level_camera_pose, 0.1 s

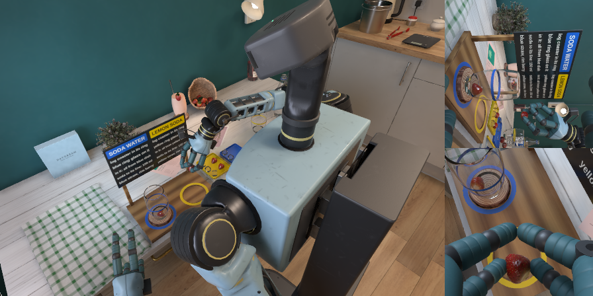R -148 653 669, -53 83 -19, -32 1 95, 0, tips 19 -9 128, 19 6 127, -19 17 130, -19 -18 131. L -271 657 353, -29 7 96, 3 -100 8, 112, tips 19 66 131, 19 -66 131, -19 -66 131, -19 66 131. Base. Camera 823, -3 65 76, 100 4 0
R463663417447583481468501595000t500500500i500500500m500500500r500500500 L432664338471507596503400508112t500500500i500500500m500500500r500500500 B500500500

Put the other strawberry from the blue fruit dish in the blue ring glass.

R449657404446581476460500591000t500501500i500499500m500489495r500512496
